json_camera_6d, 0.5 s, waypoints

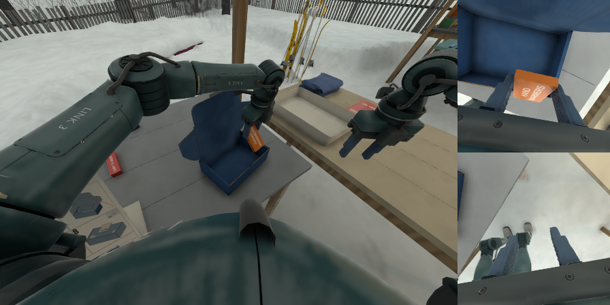R 346 2 416, 0 65 76, 99 9 -8, 50. L 86 -82 570, -10 57 82, 70 -54 46, 57. Base. Head 7 49. Camera 559, 0 -66 -75
{"right": {"position": [0.346, 0.002, 0.416], "rotation": [0.124, -0.753, 0.646, 0.992, 0.093, -0.081], "gripper": 0.050}, "left": {"position": [0.086, -0.082, 0.570], "rotation": [-0.704, -0.620, 0.347, 0.703, -0.540, 0.463], "gripper": 0.057}, "base": [0.000, 0.000, 0.000], "head": [0.130, 0.854]}

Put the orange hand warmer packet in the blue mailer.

{"right": {"position": [0.346, 0.002, 0.416], "rotation": [0.124, -0.753, 0.646, 0.992, 0.093, -0.081], "gripper": 0.050}, "left": {"position": [0.066, -0.025, 0.661], "rotation": [-0.698, -0.623, 0.353, 0.710, -0.537, 0.456], "gripper": 0.055}, "base": [0.000, 0.000, 0.000], "head": [0.129, 0.854]}
